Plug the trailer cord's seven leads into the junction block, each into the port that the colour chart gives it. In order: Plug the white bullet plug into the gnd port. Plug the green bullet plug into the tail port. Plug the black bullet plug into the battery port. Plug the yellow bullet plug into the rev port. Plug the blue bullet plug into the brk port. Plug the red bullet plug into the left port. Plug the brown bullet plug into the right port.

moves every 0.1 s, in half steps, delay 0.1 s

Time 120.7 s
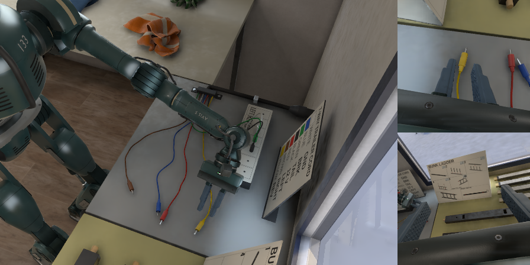C551 R395628280592534482478510403110e320679303 L512724357464567435412499548025e472678438

hold
hold
hold
L496502494500498500497
L493506488
L489512483500496500500
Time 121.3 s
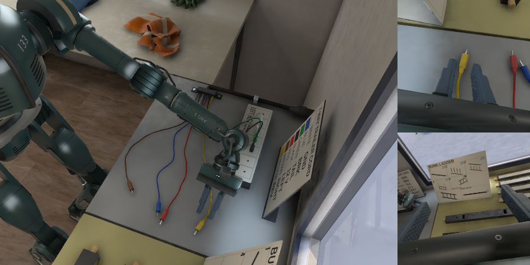C551 R395628280592534483478510403110e320679303 L512725356465567435412500547024e471678436

L487516479500494500500
L489522483500492500500
L491520485498492500500
L494520492
L498516496
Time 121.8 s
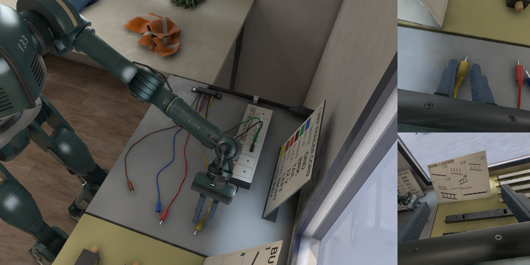C551 R395628280592534483478510403110e320679303 L509729352468567433409500542022e469682436

L500512500
L500508500
hold
hold
L500504500502500500478
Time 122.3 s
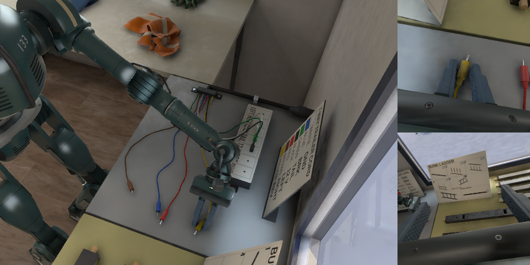C551 R394627280592534483478510403110e320679303 L509731351469566432409500542022e468682435

hold
hold
hold
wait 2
L498494502
L500482506502502498500
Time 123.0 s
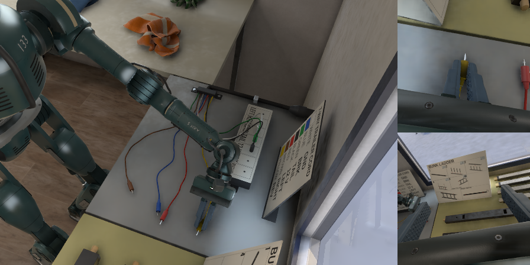C551 R395628280592534483478510403110e320679303 L509731351469567432409500541011e469682435

L507466512505512486500
L515458523510520473500e513494517
L524452537514526463500
L531452556516530459500
L538452570518532459500
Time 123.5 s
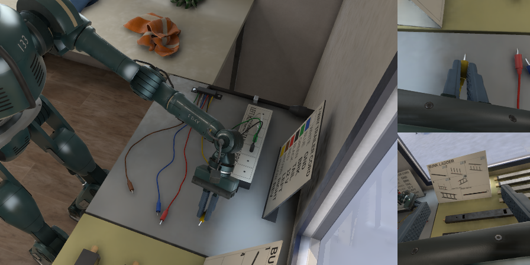C551 R395628280592534483478510403110e320679303 L512723356474576441416512553011e471681440

L541456583518532459500
L547462591516532459500
L548468597516532459500
L550472599516530461500
L550476599516530461500e512492571
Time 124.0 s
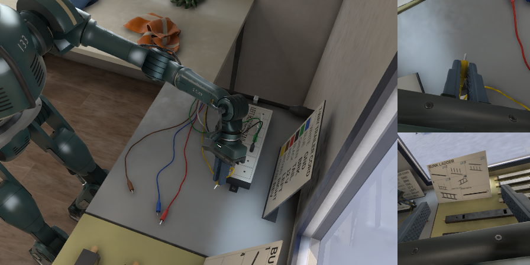C551 R395628280592534483478510403110e320679303 L523712378493591460444529577011e478677456

L550480599516528463500e506496570
L552484599514528463500
L552488601514528461500
L552494601516530461500
L552496599518530461500
